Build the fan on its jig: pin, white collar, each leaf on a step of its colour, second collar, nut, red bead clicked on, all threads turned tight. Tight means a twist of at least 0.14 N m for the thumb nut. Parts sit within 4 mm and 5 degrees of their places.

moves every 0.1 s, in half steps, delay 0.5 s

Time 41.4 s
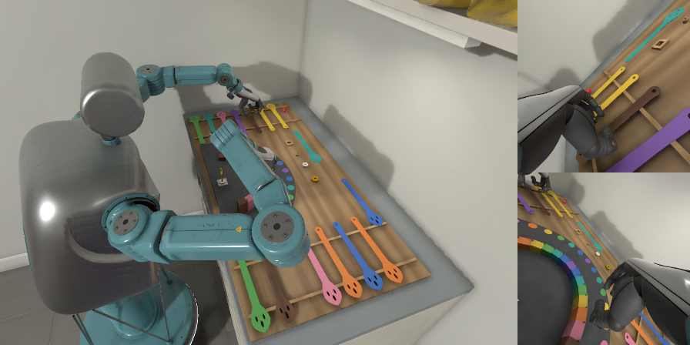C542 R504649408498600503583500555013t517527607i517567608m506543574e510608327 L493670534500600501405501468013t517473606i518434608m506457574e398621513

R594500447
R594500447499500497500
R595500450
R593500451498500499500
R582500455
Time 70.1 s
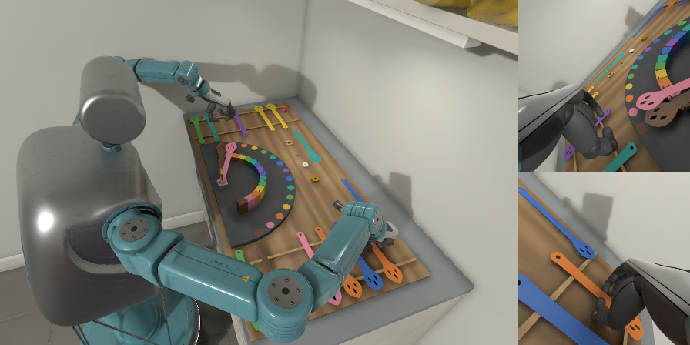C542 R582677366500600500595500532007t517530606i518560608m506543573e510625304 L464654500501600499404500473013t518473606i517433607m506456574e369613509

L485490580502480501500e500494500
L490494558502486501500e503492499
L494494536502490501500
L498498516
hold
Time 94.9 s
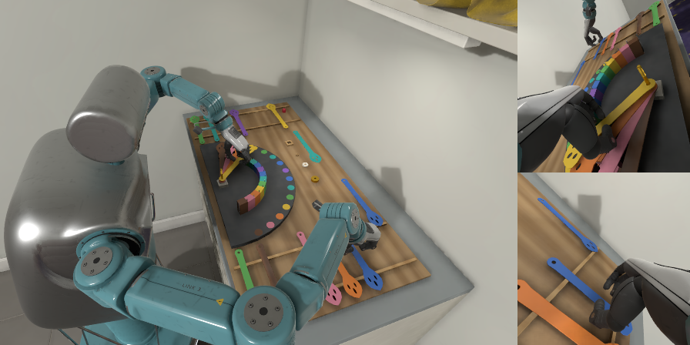C542 R567671360500600500595500531013t518527607i517567608m506543574e502618292 L482670450500600499412500548007t518469606i518439607m507456570e405620507

Lt500503500i500495500m500500501
Li499496500m500500502
Lm500500503
hold
hold
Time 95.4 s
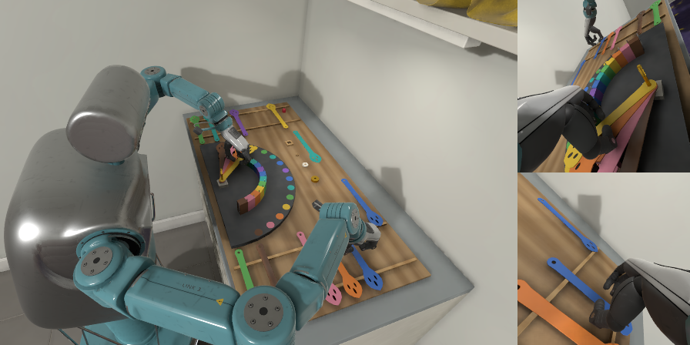C542 R567671360500600500595500531013t518527607i517567608m506543574e502618292 L482670450500600499412500547010t518471606i518438608m507456570e405620507

L500490500m500500501
L497476501
L492458510500496500500e485482500
L484448524500492500500
L466462549500482500500
L450484573500472500500
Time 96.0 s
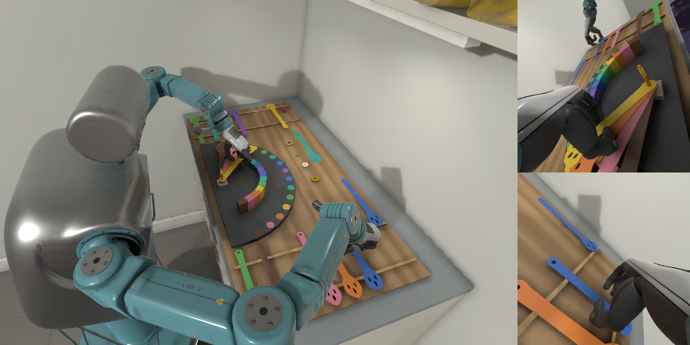C542 R567671360500600500595500531013t518527607i517567608m506543574e502618292 L482670450500600499412500547013t518473606i517434608m507456573e405620507

L440496586500466500500
L439498588502466501500
L440500586502466501500
L440500586502466501500
L439500588499466502500
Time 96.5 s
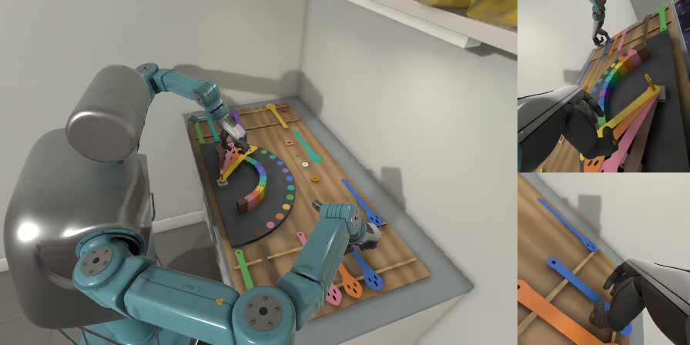C542 R567671360500600500595500531013t518527607i517567608m506543574e502618292 L477660457500600499408501538013t518473606i517433608m507456574e392619508

L440502586499466502500e425530472
L440506586500466500500e433532469
L441514584502468501500e440530467
L443526583502468501500e444524467
L446538577502470501500e451522466
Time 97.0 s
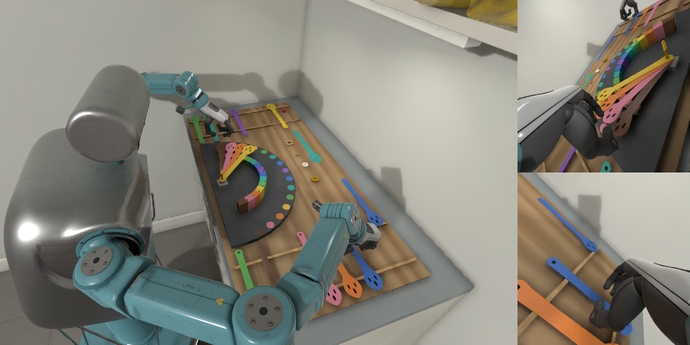C542 R567671360500600500595500531013t518527607i517567608m506543574e502618292 L461659481501600500400501508013t518473606i517433608m507456574e367627503

L454540568502474501500e460518471
L461536554500478500500e471512476
L474524539500484500500e481506484
L482518523502490501500e490506492
L493508512502496501500e498504495
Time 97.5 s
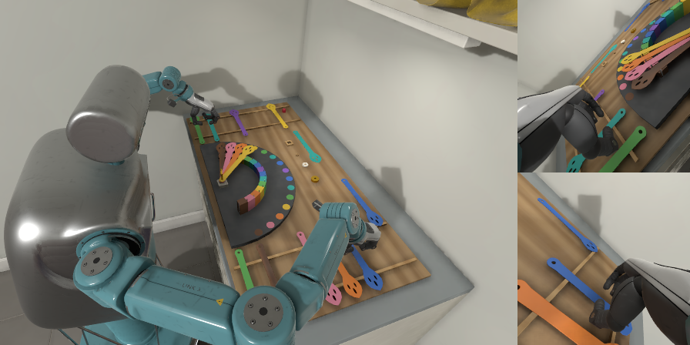C542 R567671360500600500595500531013t518527607i517567608m506543574e502618292 L445664503501600500403501477013t518473606i517433608m507456574e350635494

Le500500500
L500500500
hold
hold
L498508499500502500500
